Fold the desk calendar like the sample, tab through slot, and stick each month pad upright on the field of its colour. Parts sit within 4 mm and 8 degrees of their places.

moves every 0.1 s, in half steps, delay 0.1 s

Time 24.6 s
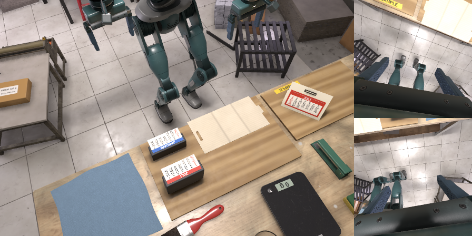C559 R444644409500600501414500449110e385604453 L552664437500600501414500449110e591620499

hold
B501498499
B505494497
B510489495
B516483492
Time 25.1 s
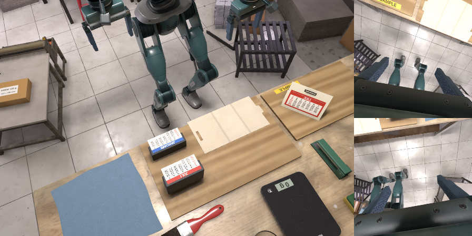C559 R443644408500600500414500450110e384604452 L551664435500600501414500449110e591620498

B521478489
B525473487
B527469485
B530465484
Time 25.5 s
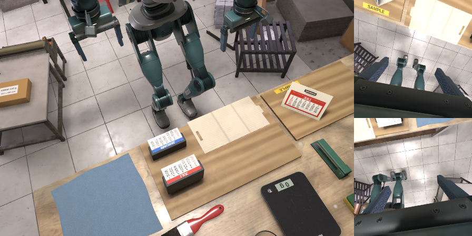C559 R435644396500600500412500452110e378604444 L544664420500600501412500452110e586620483

B532463483
B534462482
B533463482
B533463482
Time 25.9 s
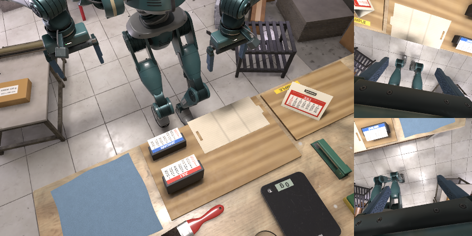C559 R421644379500600501410500457110e367604430 L531665397500600501410500457110e577620459

B531465483
B529467484
B526470486
B523474488
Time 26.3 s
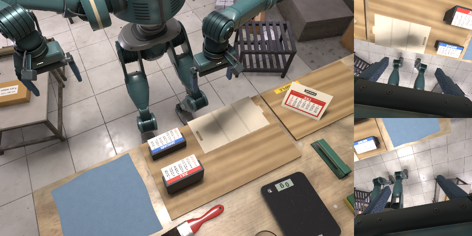C559 R407644364500600501408500461110e356604417 L518665377500600501408501461110e567620436

B519479490
B514485493
B509491495
hold
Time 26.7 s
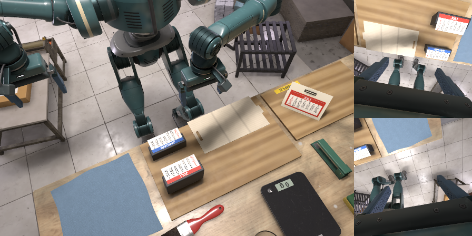C559 R399645355500600501407500464110e349604409 L511665365500600501407501464110e560620421

hold
hold
R515524507495502490493 L508504505498500502497
R529550512493504478483 L515510509494498504493
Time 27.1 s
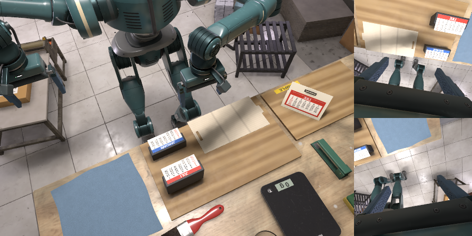C559 R400644356501600500407501464108e348604408 L511664365500600501407500464110e560620420

R539568517490504471500 L523516512492498507500
R545572519488504467489 L527518516491498509494
R549576519488506465500 L533520518489496509500
R553574518488506465490 L535522520489496509495
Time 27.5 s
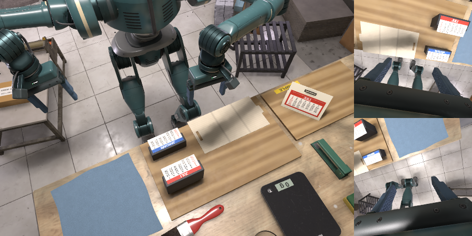C559 R408659359522597492408518466084e341622409 L516668368495600495408493463097e567623425

R562572522490504467500e512678495 L538522521489496509500
R572568521490504467493e519642511 L538522521489496511494
R584560522490504473500e515582511 L538522521487496511500
R592548520490504477497 L536522522489498511495
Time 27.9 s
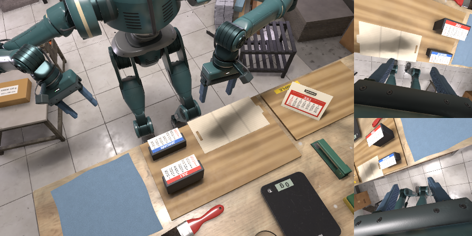C559 R422673363544588483413537467068e341657409 L523673372488598486410483461086e577628435

R591532516495502484500e512506475 L533520520489498509500
R585522514497502490500e535526454 L531520518490498507500
R587516512497502492497e560556440 L531520518491496509494
R597516513497500492500 L535520518489496509500
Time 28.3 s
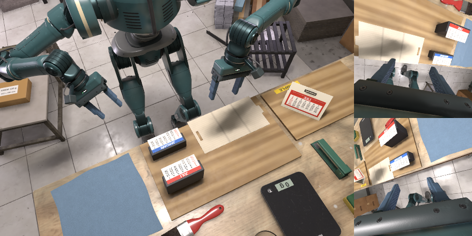C559 R441680367553582479417545467062e345663404 L530677376482596478412474461076e585633446

R605514513498500494497 L538522521489496509495
R607514515498502494500 L538520521489498511500
R605514515497502492500 L538522521489498511494
R605514515497500492500 L538522521487496509500
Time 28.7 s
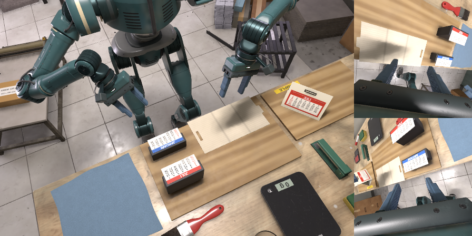C559 R462683370556579477419548467059e365677390 L538681381475592469415464461065e591637459

R605514515498500494495e608544471 L538522521487496509495
R605514515498502494500e607538479 L538520521489496511500
R605514515497502492497e599530487 L538520521489496511495
R605516515497500492500e594524494 L536520522489498509500
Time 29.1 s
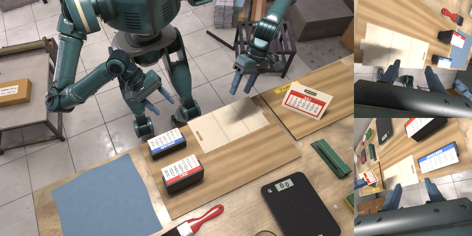C559 R485686373560576475421551467051e387686383 L545686385470587460419455462055e594641473

R603516515497500492500e592520500 L531520520489498509496
R603514515497502492500e590516504 L529518516491498509500
R601512513497502492495e585510508 L527514514492498507497
R595514512498500494500e577506511 L523512512494498506500
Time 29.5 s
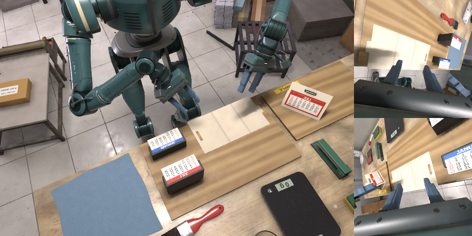C559 R507689376564572473423555467047e407690383 L552689389465581453423447465047e594642485

R579512509498500494500e563504512 L517510511494498504500
R561510508 L515510509494498504500
R538506505500500496500 L509506507
hold
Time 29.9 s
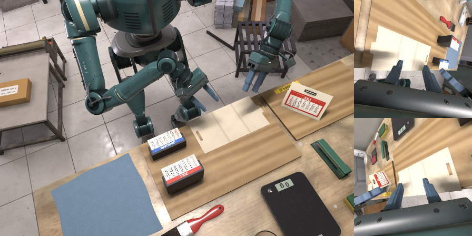C559 R522691378566570472425557466046e421691384 L556692391463578449425443466047e593642491

L500500500500500500497
L500500498500500500497
hold
hold
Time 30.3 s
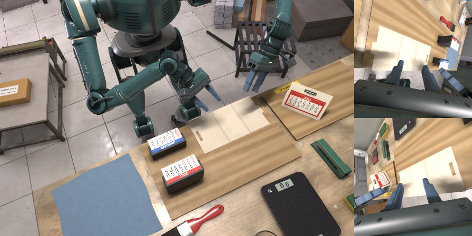C559 R523691378566570472425557466046e423691385 L556692391463578449425443466044e593642492

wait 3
R500500498 L498498498
hold
hold
R500500498
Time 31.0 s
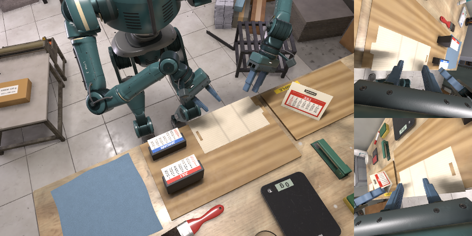C559 R523691378566570472425557466046e422691385 L556691391463578449425443466044e593642492

hold
L500502500
R500508500e500510502 L500510500e500506500
R500524500e500524502 L500524500e500522500
R500542500e500538502 L500540500e500536500
R500552500e496546502 L500552500e500544500
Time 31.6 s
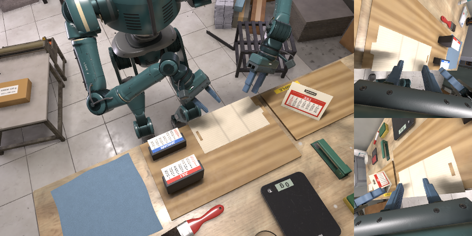C559 R523694378566569472426557466046e422693385 L556694391463578449425443466044e593644491

R500550500e498546500 L500550500e500544500
R500548500e498546500 L500548500e500546500
R500544500e500544500 L500544500e500544500
R500542500e500542500 L500542500e500542500
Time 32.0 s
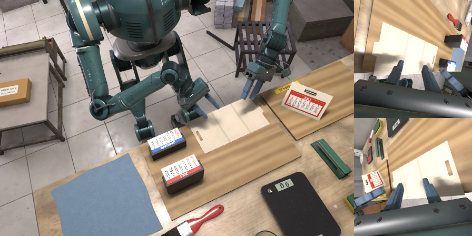C559 R523704378566569472426557466046e422703385 L556704391463578449425443466044e593653491

R500540500e502540500 L500540500e500542500
R500532500e504538498 L500534500e500540502
R500518500e506528496 L500520500e500530502
hold
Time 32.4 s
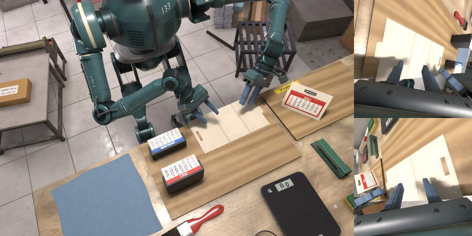C559 R523713378566570472425557466046e422711385 L556713391463578449425443466044e593662491

hold
hold
hold
R498514500 L498516500
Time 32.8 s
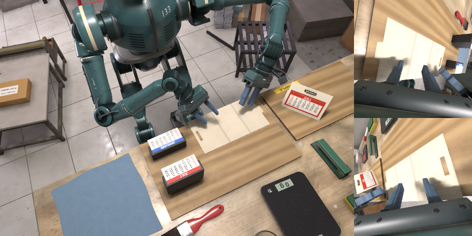C559 R523713378566569472426557466046e422713385 L556713391463578449425443466044e593664491

R496526500500500498500 L496528502
R498528498 L496530502
R498520500 L496522500
R500514500 L498516500502498500500
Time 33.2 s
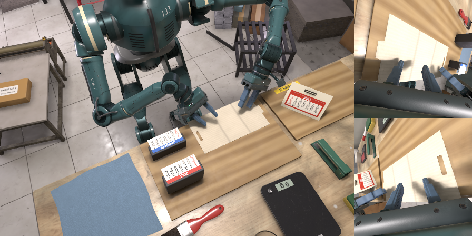C559 R523717378567569472426558466046e420715386 L555718391463578449425443466044e593665491

R500512500 L500514500
R498510504 L498508504500500500500
R495508510500500500500 L497506510
R491508519 L491506519
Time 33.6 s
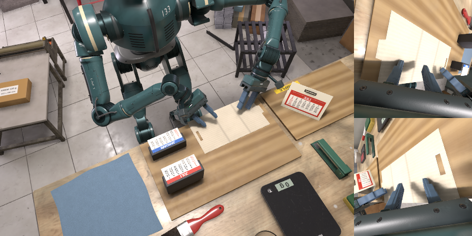C559 R523718378567568472426558466045e419715386 L555720391464578449426443465044e593665491

R490508525 L488506525
R490510523 L490506523
R493508519 L493504517
R497502510 L495498510
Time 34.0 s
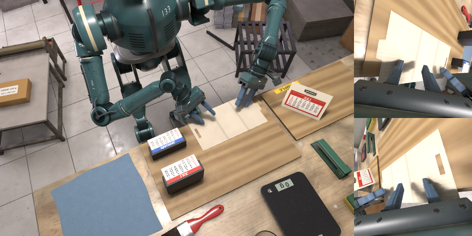C559 R521718381568568471427558465046e418716387 L553720395464578449425443466044e593664494

R492494507504500500491 L499492510502500504493
R470492502508496493500e462508507 L514490523505506510500
R442492496513494485482e419514512 L531492540505510518487
R419498491519492479500e383512518 L542498551508514526500
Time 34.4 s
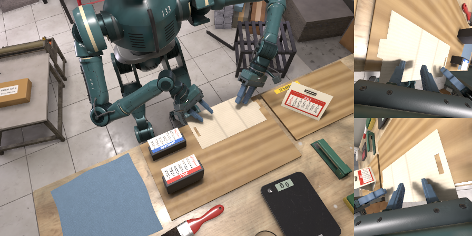C559 R518717382569567473428560466037e415717388 L554719398461578451427441466037e592664497

R415500492521492479500e373504523 L542500553508514526500
R445502494513494485500 L526500534503510518500
R480500497 L509500513
hold
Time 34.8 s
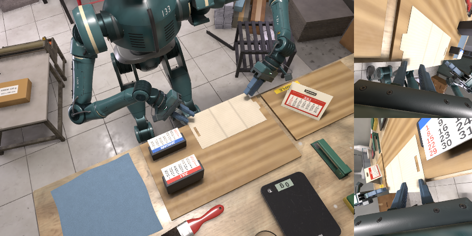C559 R503717381579560485439573470027e393718392 L561718407445572458434431469027e591662504

hold
hold
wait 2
Le500502500
hold
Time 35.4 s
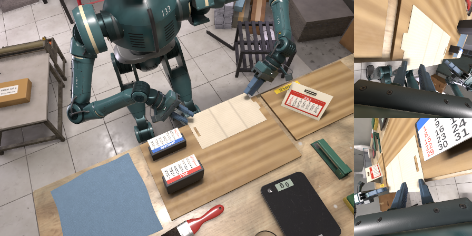C559 R503717381579560485439573470027e392718392 L561718408444572458434431469027e591662504

Le500502500
Le500500500
Le500500500
Le500500500
Le500500500
Le500500500
Le500500500
L500500502e500500500
Le500500500
Le500500500
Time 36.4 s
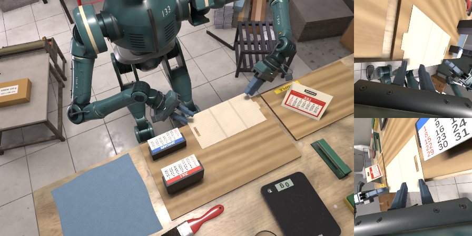C559 R503717381579560485439573470027e392718392 L561718408444572458434431469027e591662504

Le502500498
Le502500498
L502500500e500500500
Le500500500
Le500500500
L500502502e500500500
Le500500500
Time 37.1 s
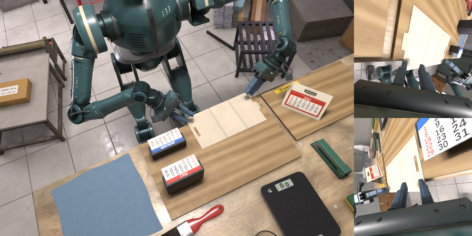C559 R503717381579560485439573470027e392718392 L562718408444572458434431469027e591662504

Le500500500
Le500504500
R492500501502500498495 L504500506502500504494e498498502
R474502498508498493500 L515502519503504510500e498496506
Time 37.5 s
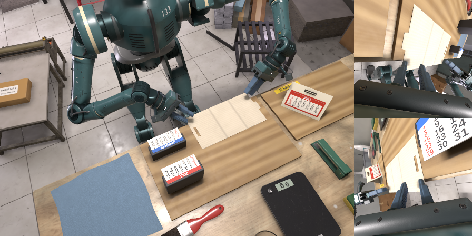C559 R503717381579560485439573470027e392719392 L562719408444572458434431469026e591662504

R468504496507498491500 L518504523503506510500e498496506
R478504498 L511504513e498500504
R494500500502498498500 L502500504500500502500e500500500
hold
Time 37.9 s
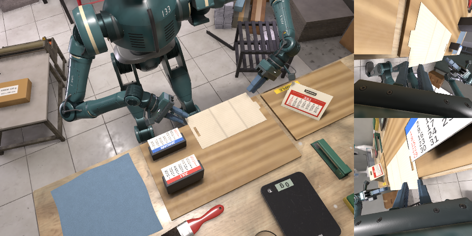C559 R498718381581557488442577473022e385717394 L564719411439569461437428470021e590662505

R502500498500500500500
R500500500
hold
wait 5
L500500496e502500496
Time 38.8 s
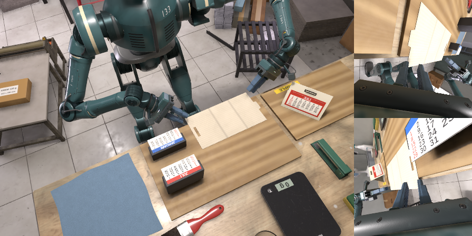C559 R498718381582557489443577473022e385717394 L564719412439569460438428470021e590662505

Le502500496
Le502500498
Le500500500
Le500500500
Le500500500
Le500500500
Le500500500
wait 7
R504508500 L500512498500492500500
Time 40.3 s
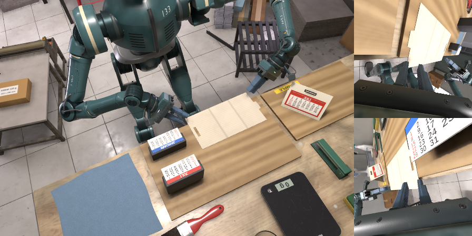C559 R498718381582557489443577473022e385717394 L564719411439569460438428470021e590662505

R508516499502500502500 L500522496500486500500
R508522499 L498526498500488500500
R506520502 L496522498
R506516504 L494514498
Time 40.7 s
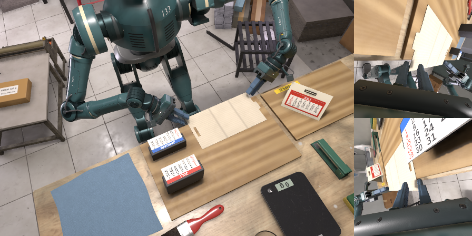C559 R499721380581557489442577473022e385718394 L564723411442569456440428465021e590662506

R506508504 L494508496
R508502503 L492502495500502500500
R512500505 L487500493
R519500507 L485498493500504500500
